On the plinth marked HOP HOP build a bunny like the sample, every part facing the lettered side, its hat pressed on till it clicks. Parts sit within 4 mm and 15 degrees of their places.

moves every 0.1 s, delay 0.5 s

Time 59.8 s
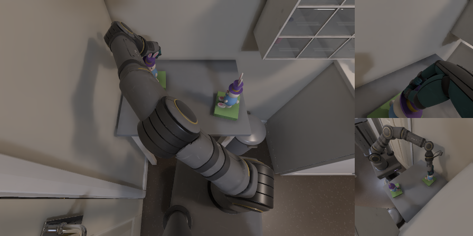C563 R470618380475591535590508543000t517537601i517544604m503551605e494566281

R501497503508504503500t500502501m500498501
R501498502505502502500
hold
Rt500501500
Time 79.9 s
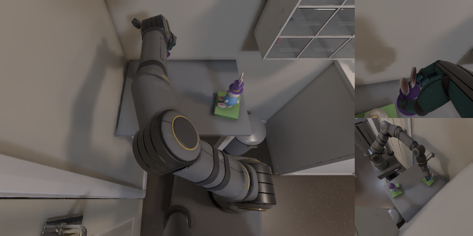C563 R483613382464590526570507571026t513518604i518556605m503557605e494564273

R482503489512519504500
R485508489512517503500
R488511490511516502500
R493510494507510501500
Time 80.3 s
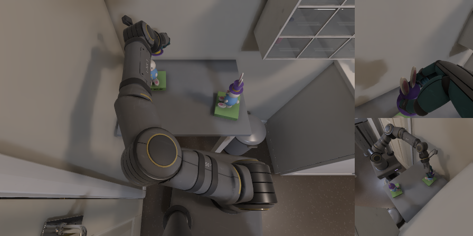C563 R476610383466582547585505553026t513518604i518556605m503557605e487573269

hold
hold
hold
R502502500499500500500
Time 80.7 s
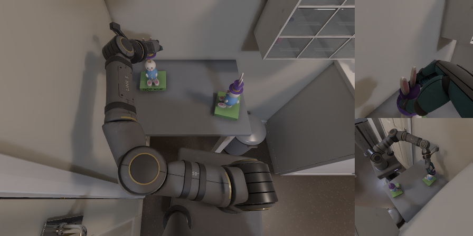C563 R470611380475572565594503533026t513518604i518556605m503557605e481585264

R503504500498501500500
R503506500
R502506501
R502506501499500500500
R502505500
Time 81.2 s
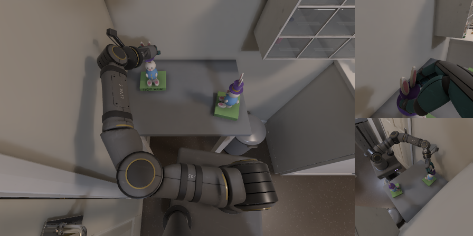C563 R469613379479569570596502527026t513518604i518556605m503557605e479591263

R502505500
R501504500
R501503500
hold
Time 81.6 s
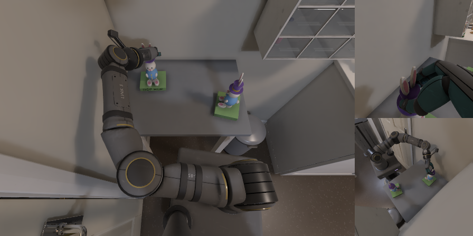C563 R469615379480570569597502526026t513518604i518556605m503557605e479591264

hold
R501500501
hold
hold
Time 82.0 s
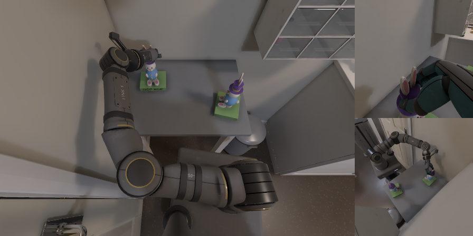C563 R470617379480570568597502526026t513518604i518556605m503557605e479592264

R501501500
R501503500
R501505500
R501505500
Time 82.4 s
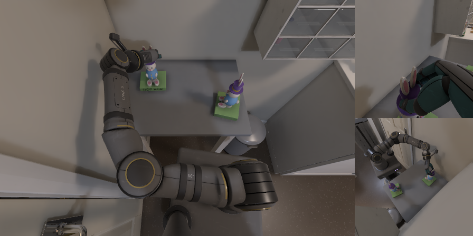C563 R470617378480570568597502526026t513518604i518556605m503557605e479592263

R501505500
R501506500
R501507501
R502507501
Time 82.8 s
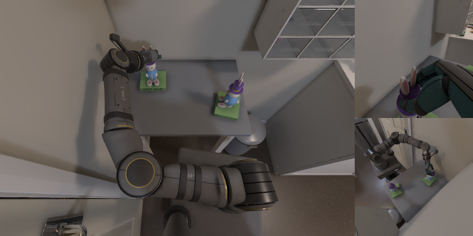C563 R470618379480570568597502526026t513518604i518556605m503557605e479592264

hold
hold
R501503501t500519495i500489497m500494498
R501502501t499515497i500492498m499495499
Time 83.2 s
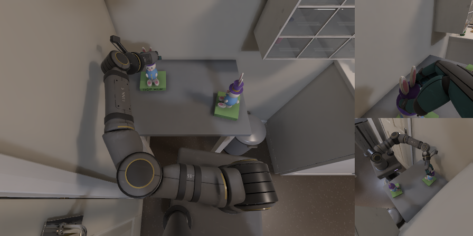C563 R469619379480570569596502526026t514518604i518556605m504557605e478593263

R501500501t499511498i500494499m499496499
R501499501t498509498i499496499m499497499
R501497500t499507499i499497499m500498499
R502496500500500500500t499506499
R502496500t499505499i500497499
Ri500497499
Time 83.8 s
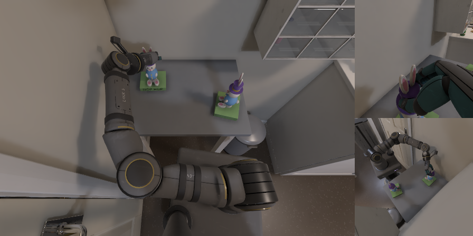C563 R469620379480570568596502526025t514518604i519556605m504557605e478593263

Rt500505500i500498500m500498500
hold
Rt501505500m500499500
Rt501503499i500499499
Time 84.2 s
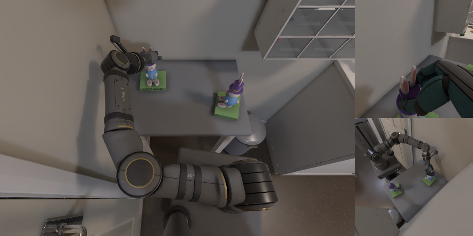C563 R469619378480570568596502526027t513518605i518557606m503558605e479593263

Rt500501500i500499500
Rt500499500i500501500m500501500
R501498499t500499500i500501500
R501498499t500498500i500502500m500502500
R502498498t500498500i500503500m500503500
R502496497t500495500i500507500m500506500
R503491493t501491500i500512500m500511500
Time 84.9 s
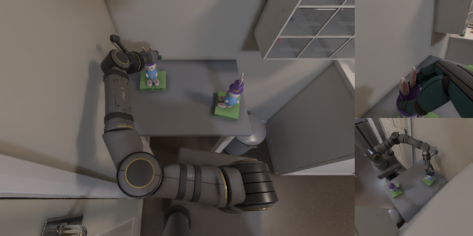C563 R470619379480570568596502526029t512516605i518557606m503558605e479593263

R504483489t501487499i500515499m500515499
R504471489t501486499i500516499m500516499
R504459493t500491500
R501449498t500496500m501506500
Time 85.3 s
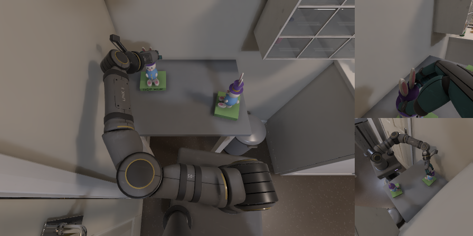C563 R470618378480570568596502526033t512514605i518559606m503560606e479592263

R499443500
R499444494
R500448487e507483500
R501456485
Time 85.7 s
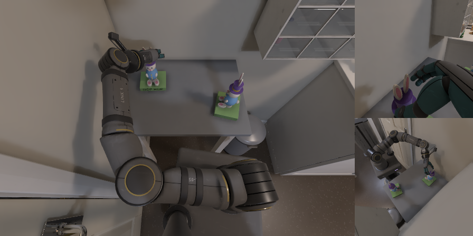C563 R471613375480570568596502526061t512502605i518575605m503575605e479589260

R501464488
R502478494
R502489498
hold
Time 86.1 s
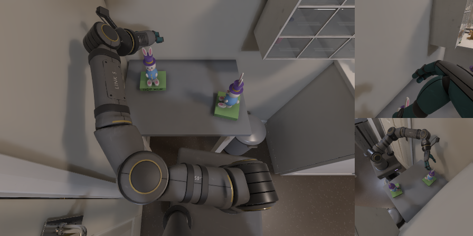C563 R470594373480570568597502526070t512498605i518581605m504581605e482581262

hold
hold
hold
hold
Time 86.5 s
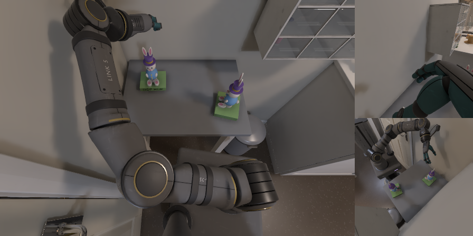C563 R470580369480570568596502526070t512498605i518581605m504581605e484577261

hold
hold
hold
hold
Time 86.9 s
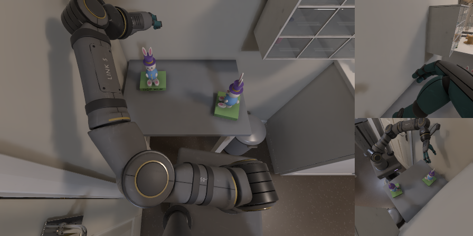C563 R470579369480570568596502526070t512498605i518581605m504581605e484577261

hold
hold
hold
hold
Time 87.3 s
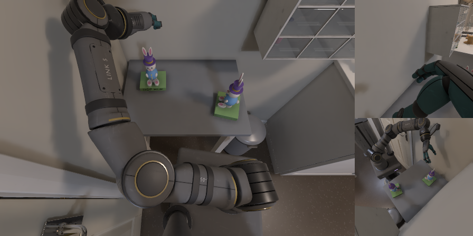C563 R470579369480570568596502526070t512498605i518581605m504581605e484577261

done
